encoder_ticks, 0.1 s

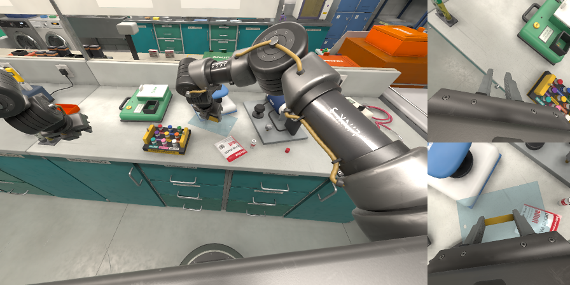R joints 106 -10 -124 66 -72 0 18, 673 -59 129, 44 -26 -86, -53 -85 -1, 59. L joints 113 59 -114 114 -71 -26 -18, 579 444 176, 56 21 -80, 34 -94 0, 26. Torso joints 765. Base. Camera 129 -10 578, 65 -6 -76, -10 -100 0
3256,1930,641,2797,1229,2044,2252,59,3334,2721,757,3347,1240,1751,1839,26,765,0,0,2048

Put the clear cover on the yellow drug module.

3256,1922,641,2790,1225,2047,2252,50,3335,2730,757,3349,1244,1750,1832,26,765,0,0,2100
